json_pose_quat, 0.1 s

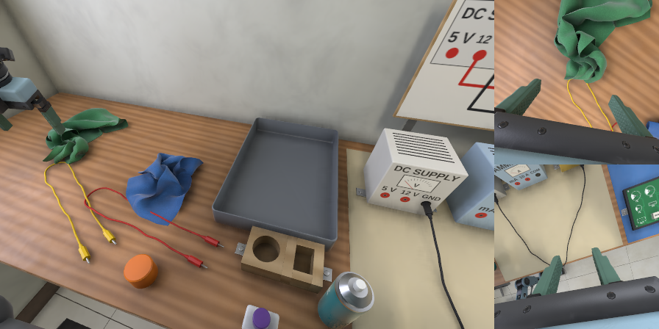R 304 -510 1065, 25 -4 -97, -15 -99 0, 49. L 529 626 926, 12 15 -98, 26 -96 -11, 110. Base. Head 14 44. Camera 219 20 1232, 70 17 -69, 24 -97 0
{"right": {"position": [0.304, -0.510, 1.065], "rotation": [0.010, 0.989, -0.076, 0.126], "gripper": 0.049}, "left": {"position": [0.529, 0.626, 0.926], "rotation": [0.066, -0.987, -0.129, -0.070], "gripper": 0.110}, "base": [0.000, 0.000, 0.000], "head": [0.244, 0.768]}

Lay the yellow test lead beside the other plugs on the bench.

{"left": {"position": [0.511, 0.642, 0.929], "rotation": [0.035, -0.985, -0.164, -0.052]}}
